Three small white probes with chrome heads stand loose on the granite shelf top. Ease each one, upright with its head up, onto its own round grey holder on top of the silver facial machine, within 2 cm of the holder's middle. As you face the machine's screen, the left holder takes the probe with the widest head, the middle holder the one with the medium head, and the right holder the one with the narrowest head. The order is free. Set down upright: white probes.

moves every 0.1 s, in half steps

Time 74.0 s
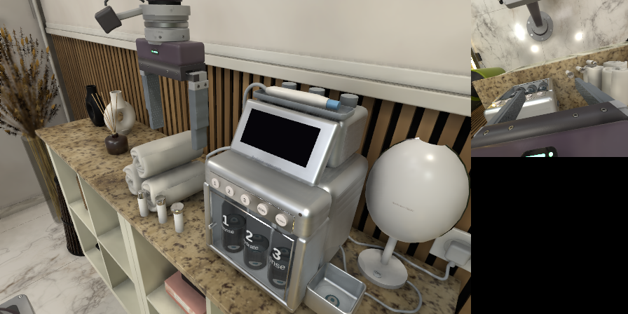C528 R480545359500600500427500568110e439477311

R500500500500500500497
R497504501503498499500
R494512505506494495490
R489524509509486490500
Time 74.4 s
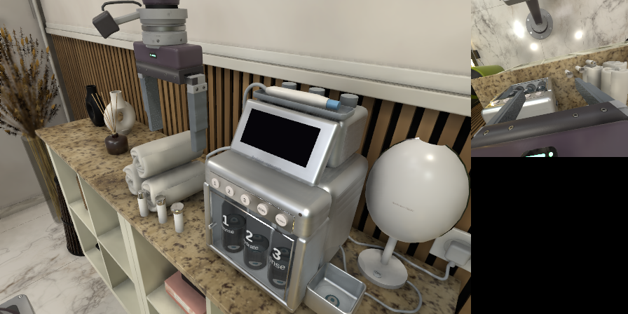C528 R479547359502600502425500566101e438477310

R483536514514480488482
R479544519519476485500
R478546522521476486491
R477548526523474486500
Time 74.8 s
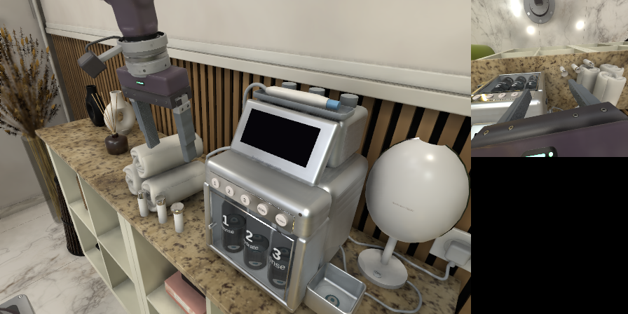C528 R475556363510598516415500553083e433475304

R479550527525474487490
R480550529527476488500
R483552534527478488488
R487558542529478488500
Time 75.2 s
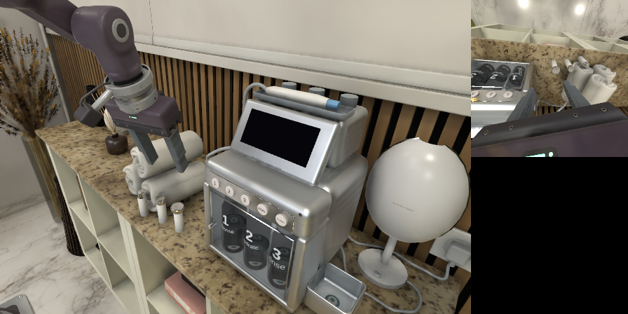C528 R472565368514594533408500540061e431475301

R492564552529480488492
R499572556531484489500
R501584557530486491500
R504588545528490492500
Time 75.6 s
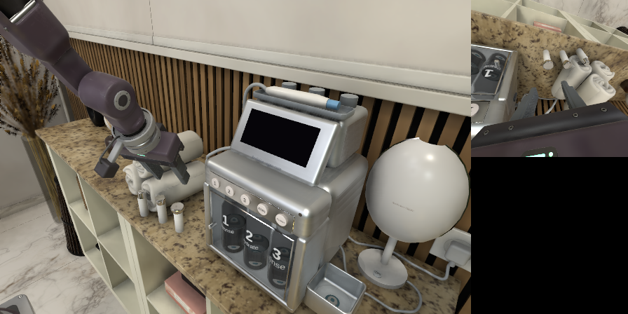C528 R471582380515583554404500527053e437477310

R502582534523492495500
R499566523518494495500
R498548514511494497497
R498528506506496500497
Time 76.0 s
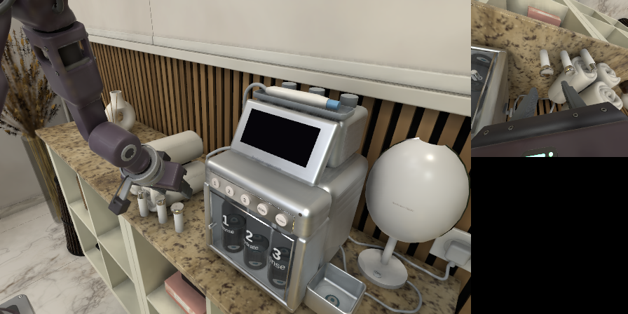C528 R471594384515576563403500523053e452484322

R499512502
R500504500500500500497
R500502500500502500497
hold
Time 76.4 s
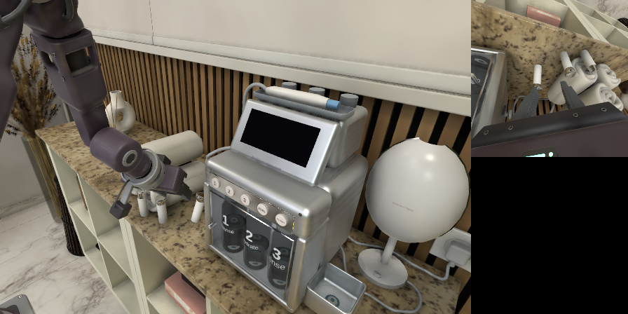C528 R471595384515576564403500523050e454485323

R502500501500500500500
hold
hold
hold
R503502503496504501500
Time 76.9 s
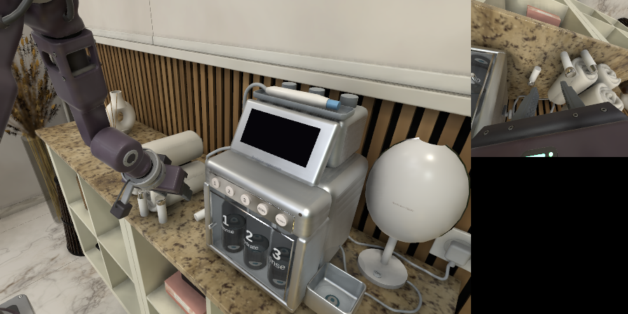C528 R471595385515576564403500523050e454485323

R509502505491510503497
R514504509484516505500
R518506510481520507500
R517508512479522506500
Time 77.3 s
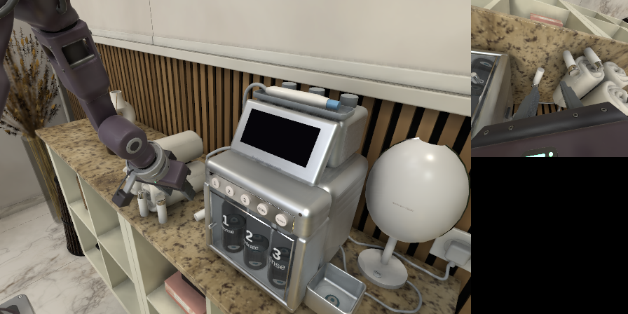C528 R474596386518582555405499532047e448485326

R517510514479522508500
R517510514478522510500
R517510514478522510497
R517510512481522508500
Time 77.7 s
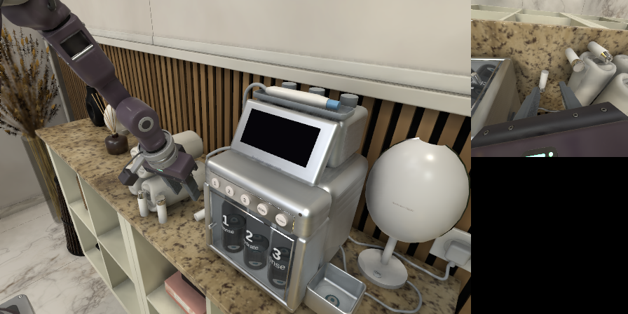C528 R477598389519590539411499546044e437488337

R519512512481522508500
R519516512480524510500
R517516512481524513500
R515518511481522513500
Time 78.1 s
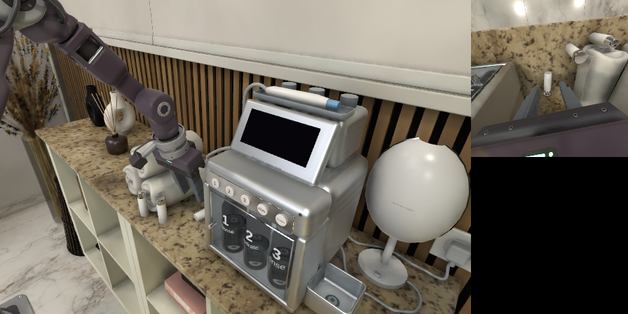C528 R480600391517596524420500560044e433495347

R515520511483522514500
R515522513483522514500
R517522514484522516497
R515522513484520516500
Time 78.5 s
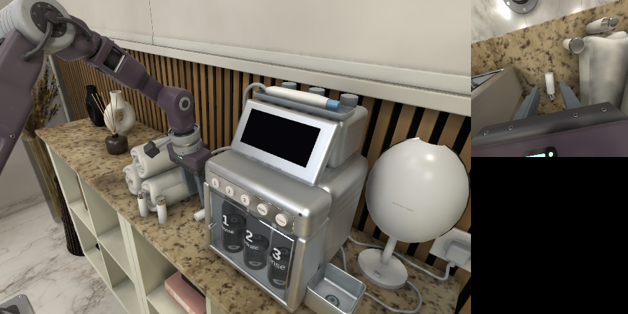C528 R483604394510599509430500571044e436504355

R513520512487520515497
R510516509490516512497
R506512506495510509500
R503508503498506506500
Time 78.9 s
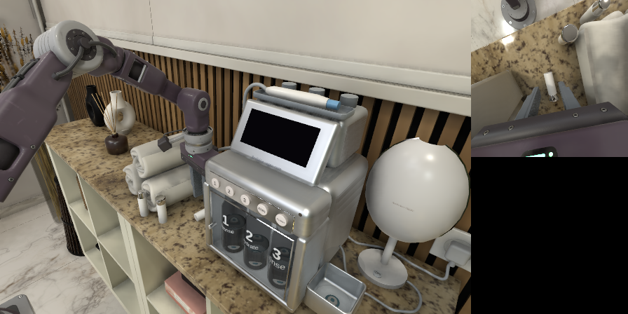C528 R485608395502600501438500578041e442511360

R499504502499502502500
hold
hold
hold
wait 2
